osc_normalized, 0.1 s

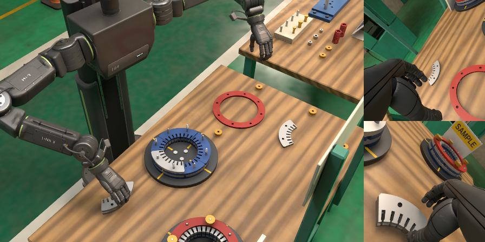R 472 -337 45, 0 -1 -100, 98 19 0, 54, tips 13 6 105, 17 73 105, 4 72 106, -11 72 102, -23 75 92. L 454 358 237, 1 0 -100, -95 30 -1, 54, tips 13 -6 105, 18 -72 105, 3 -72 105, -10 -73 102, -23 -75 92. Base. Camera 1167 -691 1172, -51 47 -72, 69 73 -1

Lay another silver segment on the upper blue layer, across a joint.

[-0.002, -0.001, -0.017, -0.002, 0.002, -0.042, -0.34, 0.000, 0.000, 0.000, 0.000, 0.000, 0.000, 0.000, 0.000, 0.000, 0.000, 0.000, 0.000, 0.000, 0.000, 0.000, 0.000, 0.000, 0.000, 0.000, 0.000, 0.000, -0.34, 0.000, 0.000, 0.000, 0.000, 0.000, 0.000, 0.000, 0.000, 0.000, 0.000, 0.000, 0.000, 0.000, 0.000, 0.000, 0.000, 0.000, 0.000]
